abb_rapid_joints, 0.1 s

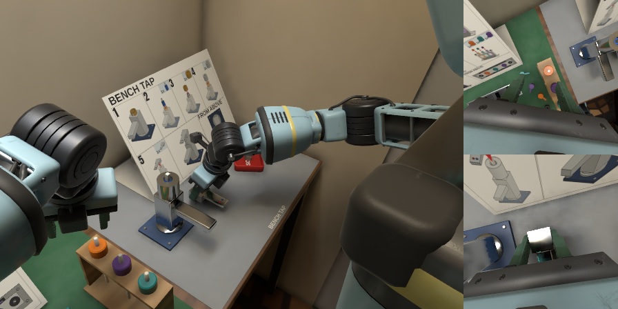R joints 68 26 -84 79 -129 64 46, 545 -129 25, 34 8 -94, 22 -97 -1, 42. L joints 91 48 -84 116 71 -84 -136, 455 202 233, 31 -3 -95, -38 -92 -9, 62. Torso joints 519. Base. Camera 79 288 654, 52 -59 -62, -70 -71 9
T_ROB_R: MoveAbsJ [68.3,26.3,-83.8,79.4,-128.6,63.7,45.9], vmax, fine, tool0;
T_ROB_R: g_MoveTo 41.6;
T_ROB_L: MoveAbsJ [91.1,48.3,-84.3,116.1,71.1,-84.2,-135.6], vmax, fine, tool0;
T_ROB_L: g_MoveTo 62.3;
Set_torso [519.3];
Set_base [0.0,0.0,0.0];

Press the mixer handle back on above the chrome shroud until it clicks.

T_ROB_R: MoveAbsJ [71.4,27.5,-82.3,84.1,-126.6,68.7,47.1], vmax, fine, tool0;
T_ROB_R: g_MoveTo 31.6;
Set_base [0.1,0.0,0.0];
